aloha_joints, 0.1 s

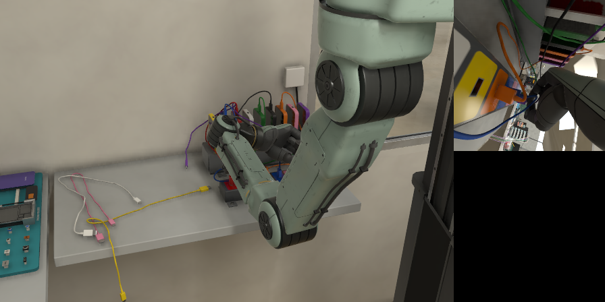R joints 69 23 81 -71 -96 5, 40 -542 924, -84 32 -44, -36 -93 2, 0, tips 20 50 128, 25 62 131, 8 54 76, -14 52 67. Torso joints 645. Camera 285 672 1612, -2 -88 -47, -100 2 -1
[1.207, 0.395, 1.407, -1.235, -1.676, 0.095, 0.00, 0.020, 0.050, 0.128, 0.025, 0.062, 0.131, 0.008, 0.054, 0.076, -0.014, 0.052, 0.067, 0.645]

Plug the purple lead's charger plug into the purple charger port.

[1.201, 0.409, 1.339, -1.289, -1.682, 0.135, 0.00, 0.027, 0.077, 0.107, 0.032, 0.035, 0.107, 0.008, 0.054, 0.075, -0.014, 0.052, 0.067, 0.645]
